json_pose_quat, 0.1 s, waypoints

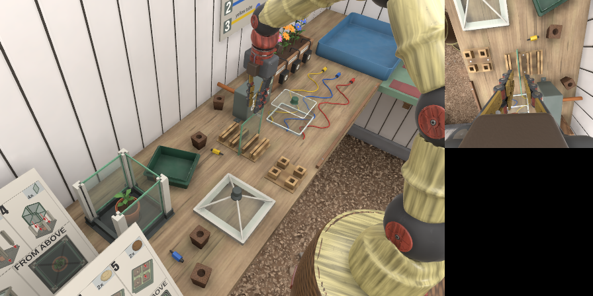R 489 -403 205, 0 1 -100, 95 -30 0, 23. Camera 290 434 879, 23 -65 -72, -92 -38 5
{"arm": {"position": [0.489, -0.403, 0.205], "rotation": [0.001, -0.807, -0.590, -0.003], "gripper": 0.023}}

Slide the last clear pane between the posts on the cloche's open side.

{"arm": {"position": [0.487, -0.409, 0.190], "rotation": [-0.002, -0.794, -0.608, -0.002]}}
